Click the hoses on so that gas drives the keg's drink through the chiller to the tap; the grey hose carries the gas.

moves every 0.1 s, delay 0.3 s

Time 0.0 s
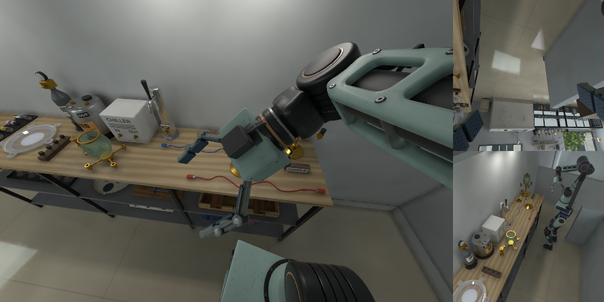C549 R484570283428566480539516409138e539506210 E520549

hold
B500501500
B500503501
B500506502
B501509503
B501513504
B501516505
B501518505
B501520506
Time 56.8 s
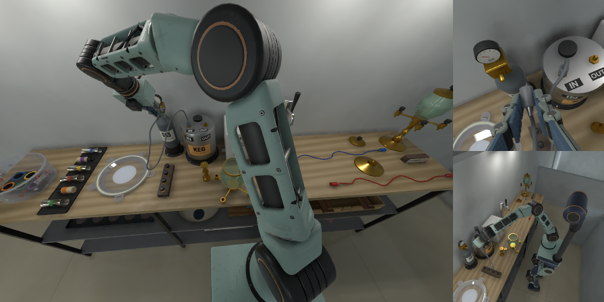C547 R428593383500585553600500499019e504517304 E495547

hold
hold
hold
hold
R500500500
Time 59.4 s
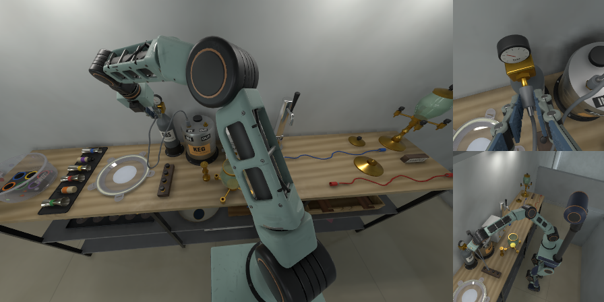C547 R422597393496585552600499508019e500525313 E495547

R500499497501500500500
R500499497
R500499499499500500500
R500500501
R500500503
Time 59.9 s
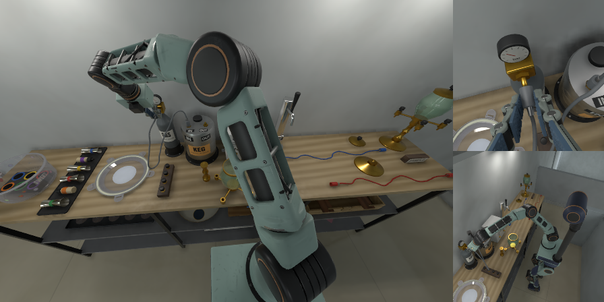C547 R423597391496585553600499508019e501523311 E495547

R499500505
R499500507
R500500508
hold
hold
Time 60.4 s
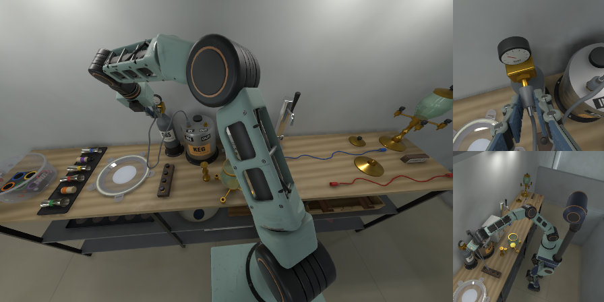C547 R422597393496585552600500508019e500524312 E495547

R500501508502500500500
R500500511
R499500512502500500500
R499500513503500500500
R499500514
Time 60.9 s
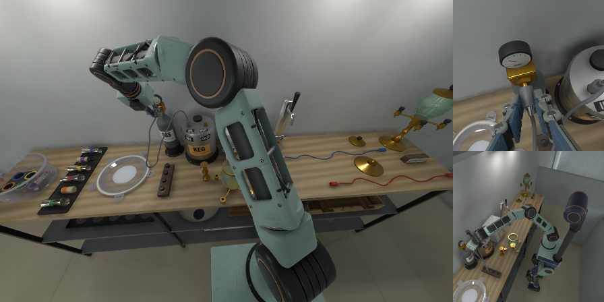C547 R422597395496585553600499508019e500525313 E495547

R499499515
R499499517
R499500518
R499500519504499501500
R499499518
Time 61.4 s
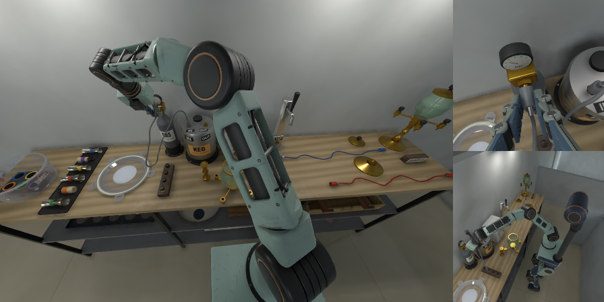C547 R422597396497585552600498508019e499526314 E495547

R499499517
R499499516
R499500511
R500500506503500501500
R500500501501500501500
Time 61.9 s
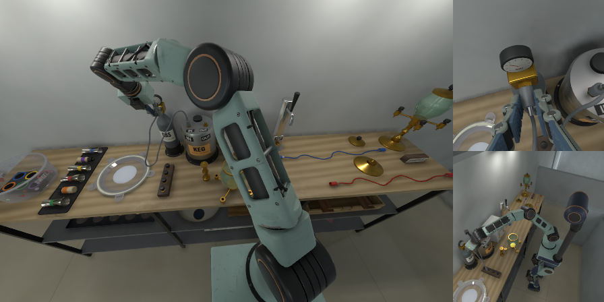C547 R422597397497585552600498509019e498527315 E495547

R501500498499500501500
R501500497
hold
hold
R501500497500500499525
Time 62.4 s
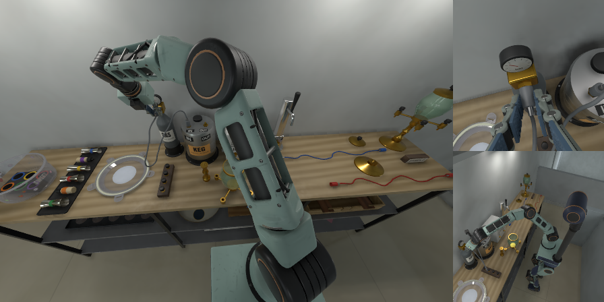C547 R422597395496585553600500509019e500525313 E495547

hold
hold
hold
R500501500
hold
R500492496499500501500e504499500
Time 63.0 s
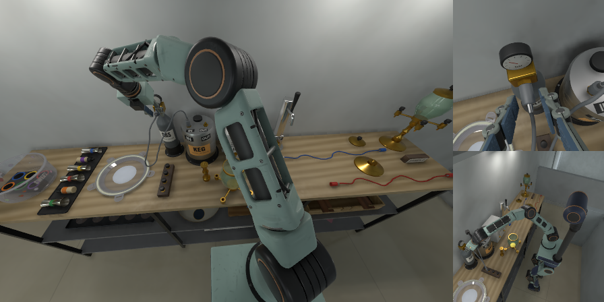C547 R423596395496585553600499509042e500525313 E495547

R501478489e507494495
R511473484497497501500e517485491
R526480481492491501500
R542493484489488501500
R550504488488488501500
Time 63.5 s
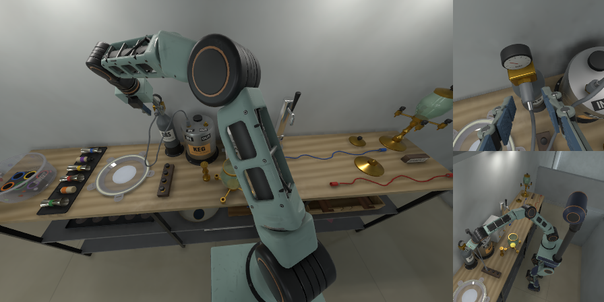C547 R423590391495585552600500509044e504521310 E495547

R552510489487487501500
R554513491487487501500e545493497
R555514492487488501500e543498500
R555515491487487501500
R554514490487487501500
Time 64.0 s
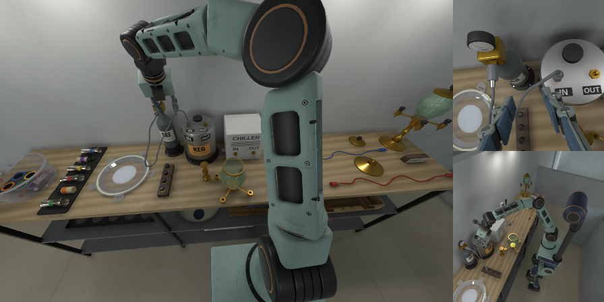C547 R447589384483593532595507530044e528512306 E495547

R553514491487488502500
R554515491491488503500e538507500
R554516491497489505500e541502488
R553514490502491508500e542499478
R552514490504492510500e544501474
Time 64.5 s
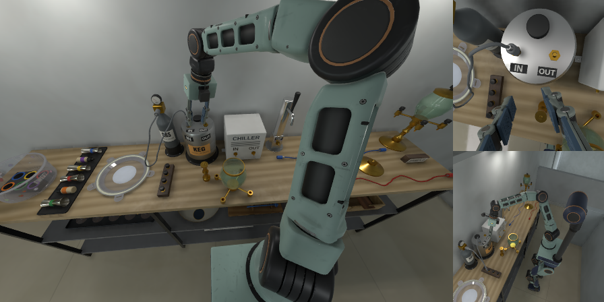C547 R476596379474596507585519549044e549514305 E495547

R552515491505493510500e547507474
R552516491506493511500
R552516490506492511500
R552515490506492510500
R551516492506493510500
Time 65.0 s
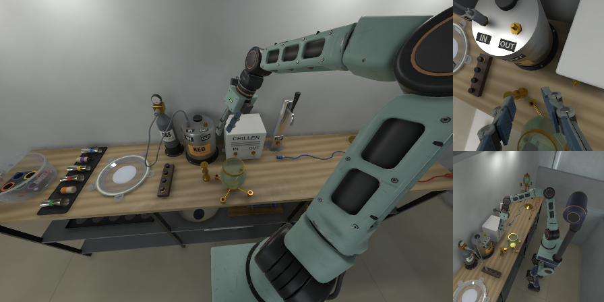C547 R502602375459591508573528562044e568515294 E495547

R551517492506493511500
R552518494506492510500e547545483
R551518496506492509500
R550520497505490504500
R549521499506488496500
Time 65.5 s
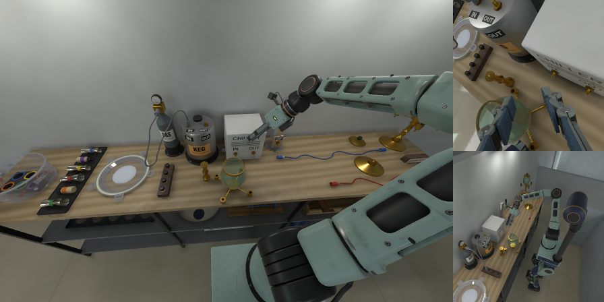C547 R530611370439579512557532575044e597530281 E495547

R547522501507487490500
R547523504507486488500
R547524507507486487500
R546525510507486487500e503513512
R543526513507486488500
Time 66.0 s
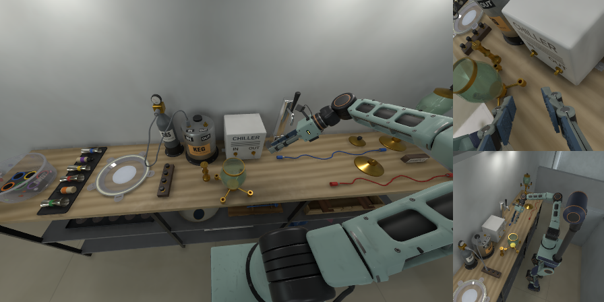C547 R557621369436576510540523589044e611548278 E495547

R542527517507487488500
R534527524507487488500
R524526533508486488500
R513523539507487489500
R503518538506489490500
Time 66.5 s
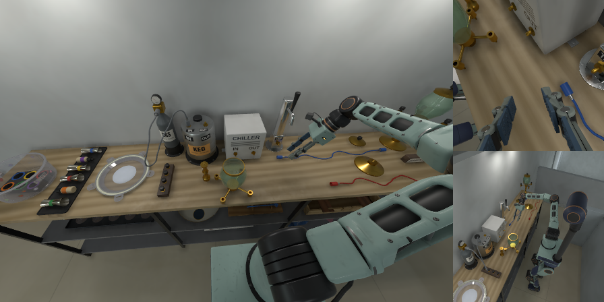C547 R582636375451587506518503598044e613556285 E495547

R499511528505493492500
R498504514503497495500
hold
hold
R500499501501500500500
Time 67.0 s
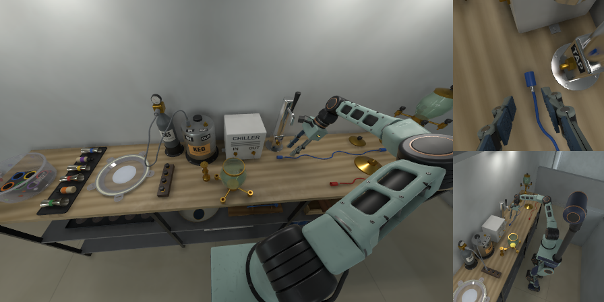C547 R588648392465594507496491599044e608563302 E495547

hold
hold
R486511502500503500500e502505499
R475522502500505501500e501506503
R477526502500504501500e500506503
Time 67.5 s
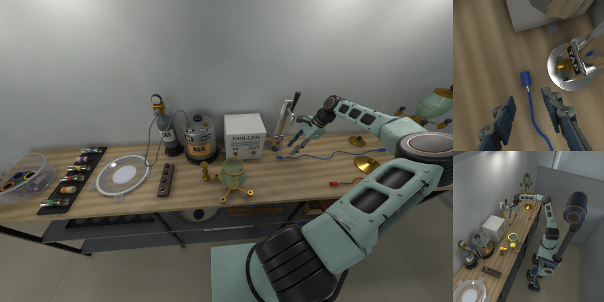C547 R588647393466594508495490599044e608563302 E495547

R487524501e501509503
R494521501
R498518500
R500514500
R500511500
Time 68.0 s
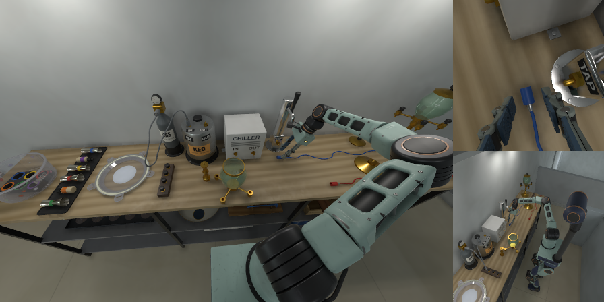C547 R579659394466594510501490599044e608567304 E495547

hold
R500502500
hold
hold
R501500499501500500490
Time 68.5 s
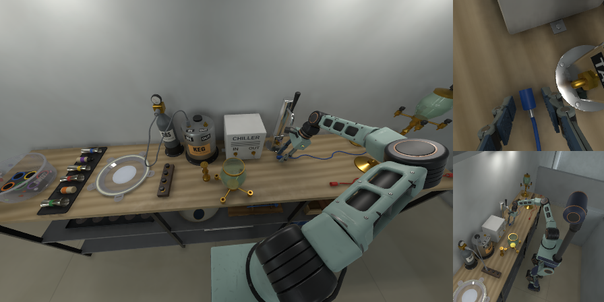C547 R579664394466593510501490599044e609570305 E495547

R501500499501501500460
R501500499500501500460
R501499500500500500462
hold
hold
hold
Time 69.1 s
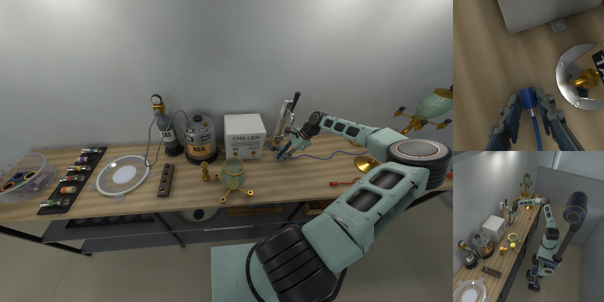C547 R579664393466593510501489599020e609569304 E495547

R500498500
R501486499498503501500
R502473497497506502500
R506467493495510504500
R510468489493514507500
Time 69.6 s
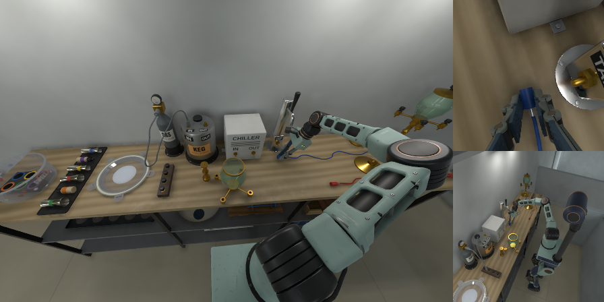C547 R580662393466593510503490599019e609568303 E495547

R513469487492516508500e505493485
R513470487492516508500e504492485
R513470487492516507500e502489486
R511470487492516507500
R509470486492516507500
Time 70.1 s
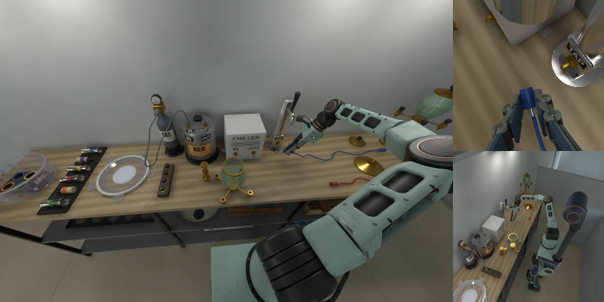C547 R585644388458590509528504596019e610561297 E495547

R504470485493516508500
R491472484493516508500
R477477483492515507500
R462490486492515507500
R451502490493515507500e497487487
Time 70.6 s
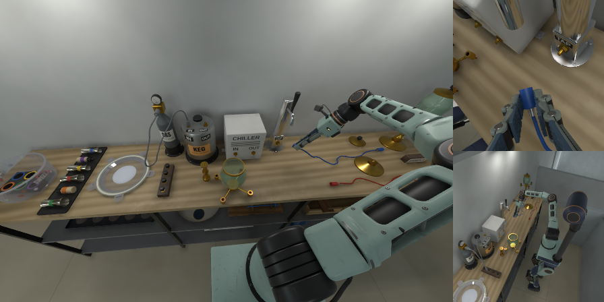C547 R589629381449585511552521583019e610554290 E495547

R447509493493514507500e497491492
R445511495493515507500e496491496
R445512496493515507500
R446512496494515507500
R446515496494515508500
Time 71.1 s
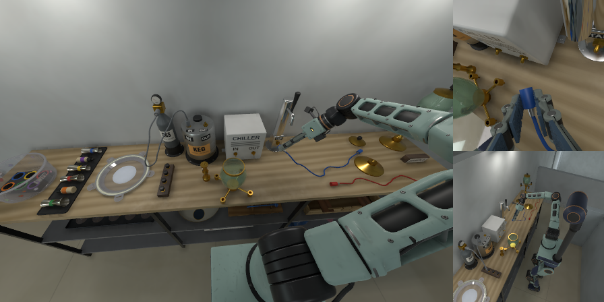C547 R565627375442580514569539561019e608545282 E495547

R447517497493515507500
R450521499493515507500
R452526501494515507500
R459530504494514507500
R466531506495513506500
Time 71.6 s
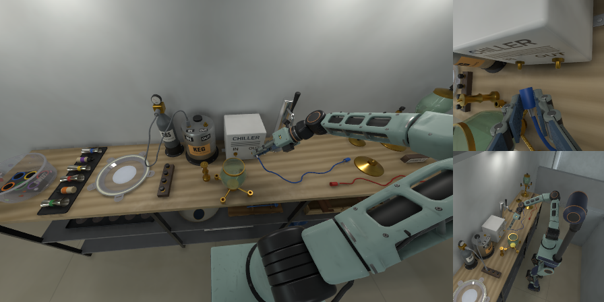C547 R533637372436574521576557530019e604540287 E495547

R474528506496511504500
R481522503497508503500
R491511502498504502500
R497504501
R500500500
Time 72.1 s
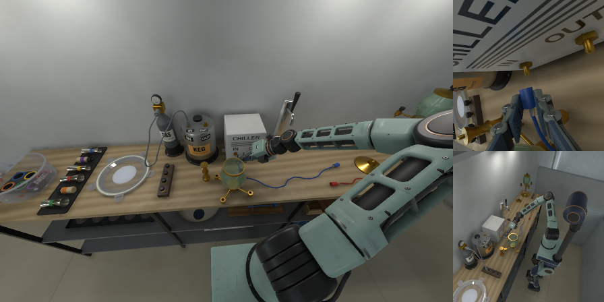C547 R517650374435570528575566509019e602546298 E495547

hold
hold
hold
R504500504499500500500
R506500509
R504500510499500500500
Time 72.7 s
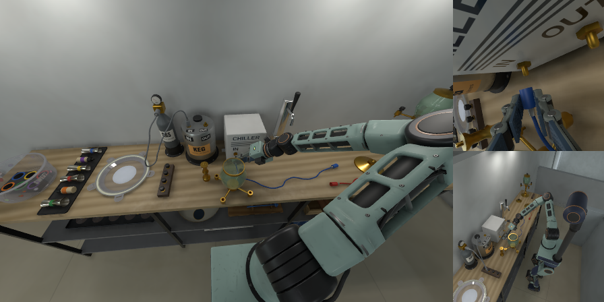C547 R515652375434570528574567506019e602548300 E495547

R501501509
R499501507
R498501505
R499501505
R499501505
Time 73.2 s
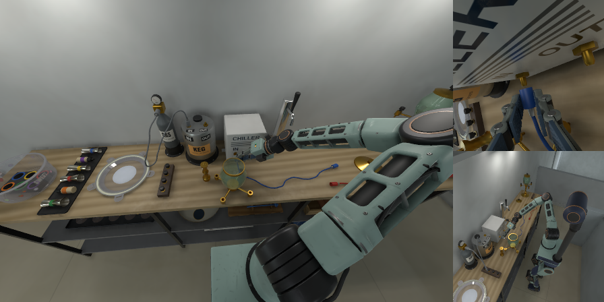C547 R517653379434570527574567505019e601549302 E495547

R499501506
R499501508
hold
R500500506
hold
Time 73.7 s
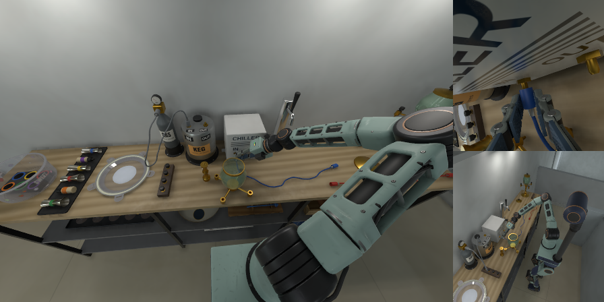C547 R516653381434570527574567505019e600550305 E495547

hold
R500500504498499499500
R501499504496497499500
R501499506
R500499509
R500499511502502500500
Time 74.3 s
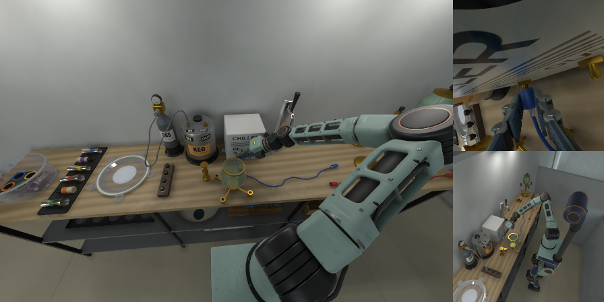C547 R516653382434571523574567505019e599549306 E495547

R500499513
R500499514
R500499515
R500499514
R500499514503503500500
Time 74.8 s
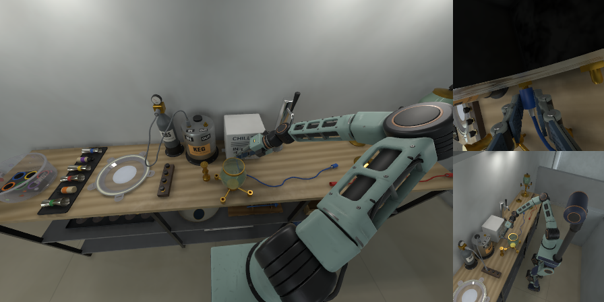C547 R516652383434572520574567505019e597549309 E495547

R500499516
R500499517
R500499517504504501500
R500499516504504501500
R500499511503503500500
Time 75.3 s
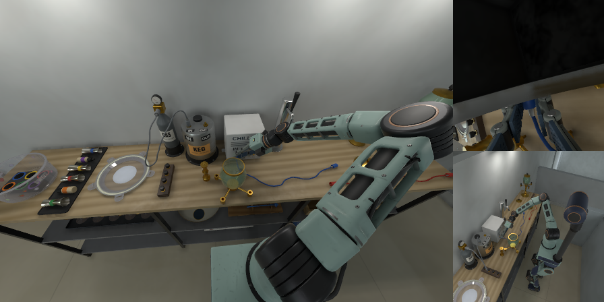C547 R516653384434572520574567505019e597550310 E495547

R500499506502503500500
R500499501501502500500
R501499498500501500500
R501500497
hold
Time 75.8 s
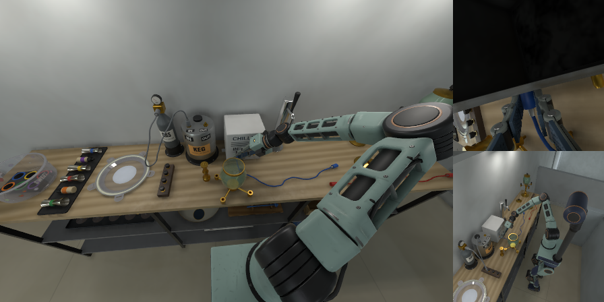C547 R516653383434572521574567505019e598550308 E495547

R501499497499500500500
hold
hold
R501500497499500500525
hold
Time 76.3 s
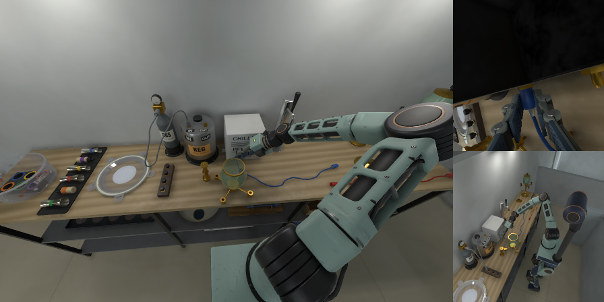C547 R516652383434572521574567505019e598549307 E495547

hold
hold
hold
hold
R502498499
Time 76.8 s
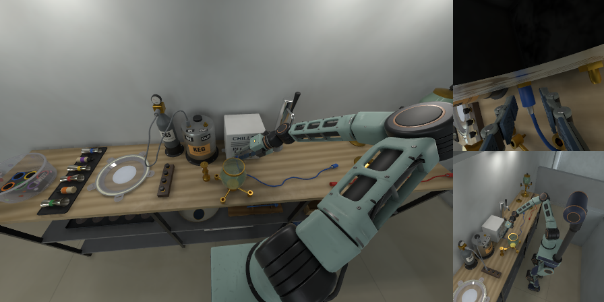C547 R516653382434572521574567505044e598549307 E495547

R510488495
R521478489501502498500
R532476481500506494500
R538479476499509490500
R546485482498511488500e483460464
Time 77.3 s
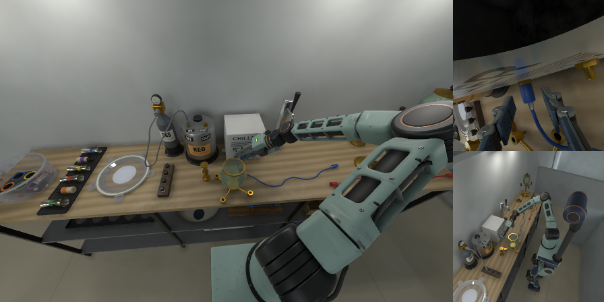C547 R521648380435573522575566504044e598544302 E495547

R552490491498511488500e482469473
R556494498498511489500
R557495501498512488500
R557496502498512488500
R556496503498511488500
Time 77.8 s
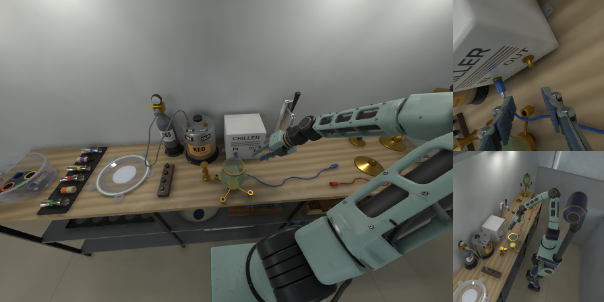C547 R544640373454584530585551488044e592527286 E495547

R556495503498511488500
R556495502499511487500
R557494502499512487500
R556493502499512488500
R556493503499514490500
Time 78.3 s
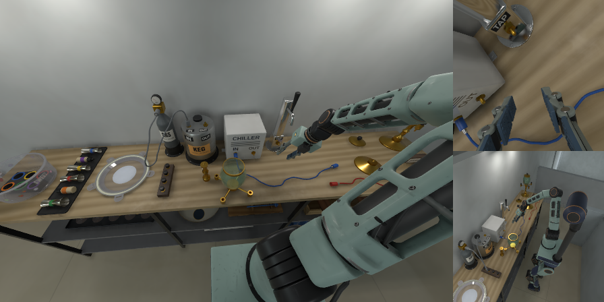C547 R575638374481592534590531468044e582518283 E495547

R554492502500516492500
R554491502501518493500
R553490502501518495500e500502507
R553489502501519496500e503505508
R555490501502519496500
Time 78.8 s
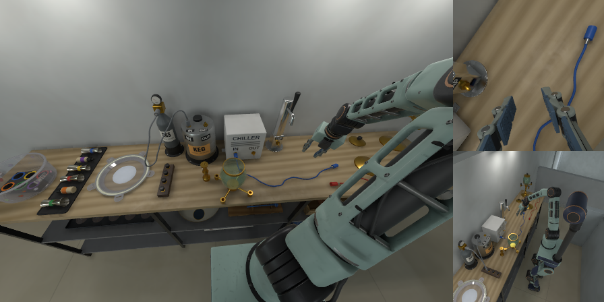C547 R605635375506594534582515444044e575515286 E495547

R553492502502519495500
R552497501502519495500
R546511502502519496500
R536526501502518496500
R520534502502516496500
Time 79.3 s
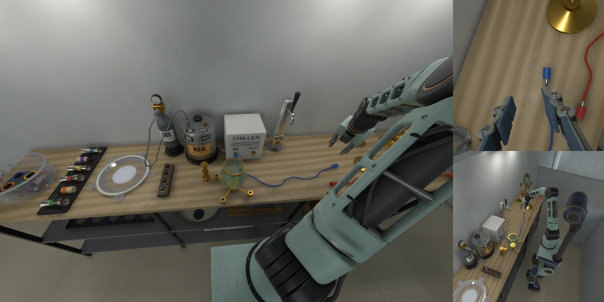C547 R635630376525592531558511420044e576517292 E495547

R506533502502513496500
R499521501501507497500
R498508500
hold
hold
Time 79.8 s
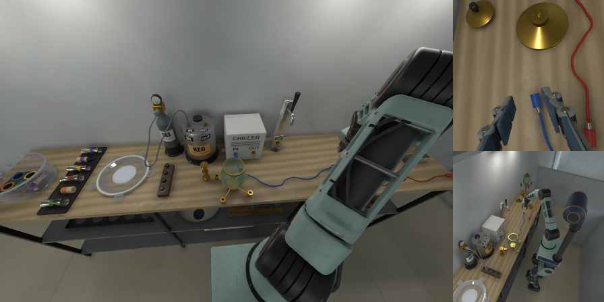C547 R648644376538589524533511406044e577526306 E495547

hold
hold
R499519500
R499536501500499501500
R499539502500498501500
R499530501500498500500
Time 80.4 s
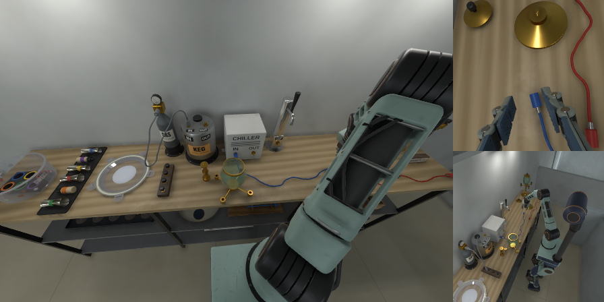C547 R648645376539589524533511406044e576528309 E495547

R498524500500498500500
R499519501
R501514500500499500500
R500511500
R500506500
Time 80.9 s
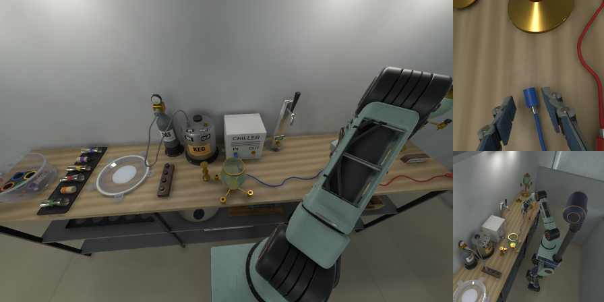C547 R647662376537589524535511407044e579535315 E495547

hold
hold
R499502499500500500490
R499501499500500500460
R499501499500500500460
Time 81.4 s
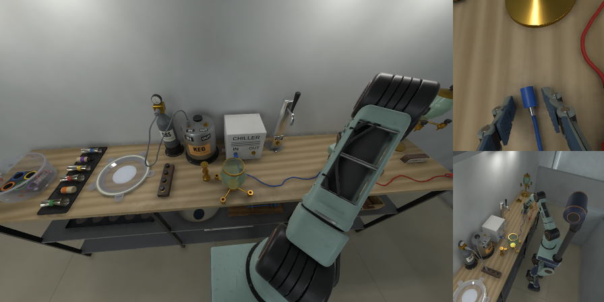C547 R647666377538589525536510407044e580538317 E495547

R499500500501500501462
hold
hold
hold
R500497500
